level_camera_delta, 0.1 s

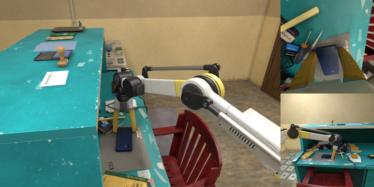R -78 626 818, 1 97 -23, 100 0 6, 74. Camera 638, 0 46 89, 100 0 0

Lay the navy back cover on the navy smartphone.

R500500500500500500515
